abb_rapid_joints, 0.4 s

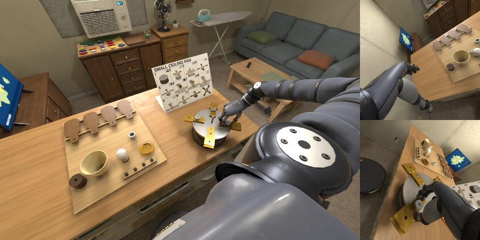R joints 84 103 -118 89 -42 55 79, 296 -541 138, 0 0 -100, 51 86 0, 36, tips 14 21 124, 24 72 125, 6 72 125, -10 40 66, -22 39 59. L joints 66 94 -37 138 86 -82 46, 379 332 432, 0 0 -100, -100 0 0, 96, tips 15 12 123, 21 -106 124, 4 -106 125, -13 -107 122, -28 -104 102. Torso joints 866. Base. Head -40 50. Camera 108 -49 715, 49 -41 -77, -64 -77 0
T_ROB_R: MoveAbsJ [84.0,103.1,-118.0,89.0,-42.4,54.5,78.6], vmax, fine, tool0;
T_ROB_R: g_MoveTo 35.8;
T_ROB_R: Set_thumb [14.3,21.1,123.9];
T_ROB_R: Set_index [23.9,72.0,124.7];
T_ROB_R: Set_middle [6.0,71.9,125.1];
T_ROB_R: Set_ring [-9.8,40.1,65.7];
T_ROB_R: Set_little [-21.6,39.3,59.3];
T_ROB_L: MoveAbsJ [66.0,93.7,-37.5,138.2,85.9,-82.0,46.4], vmax, fine, tool0;
T_ROB_L: g_MoveTo 96.0;
T_ROB_L: Set_thumb [15.0,12.0,123.1];
T_ROB_L: Set_index [21.1,-105.7,124.2];
T_ROB_L: Set_middle [4.0,-106.2,125.3];
T_ROB_L: Set_ring [-12.5,-106.9,121.5];
T_ROB_L: Set_little [-28.1,-104.4,102.2];
Set_torso [866.1];
Set_base [0.0,0.0,0.0];
Set_head [-39.8,50.4];

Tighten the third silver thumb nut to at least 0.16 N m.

T_ROB_R: MoveAbsJ [81.6,89.6,-114.4,78.6,-51.8,80.9,46.7], vmax, fine, tool0;
T_ROB_R: g_MoveTo 35.6;
T_ROB_R: Set_thumb [14.5,21.1,123.9];
T_ROB_R: Set_ring [-9.8,40.6,64.9];
T_ROB_R: Set_little [-21.2,39.3,58.8];
T_ROB_L: MoveAbsJ [66.1,94.2,-37.5,138.3,86.1,-81.7,46.3], vmax, fine, tool0;
